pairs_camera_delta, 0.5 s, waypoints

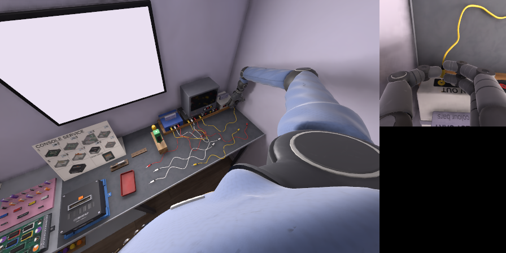R 418 -200 1240, -4 56 83, -88 38 -30, 2, tips 0 -14 159, 15 10 161, -15 12 161. Base. Head -29 52. Camera 927, 0 -62 -79

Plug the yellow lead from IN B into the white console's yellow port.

position x=-7 y=-11 z=+8 rotation rx=+0.4 ry=-0.1 rz=+0.0 grip=-2 thumb thumb_x=+0 thumb_y=+17 thumb_z=-12 index index_x=+0 index_y=-15 index_z=-9 middle middle_x=+0 middle_y=-17 middle_z=-10 | head pan=-0.1 tilt=-0.1
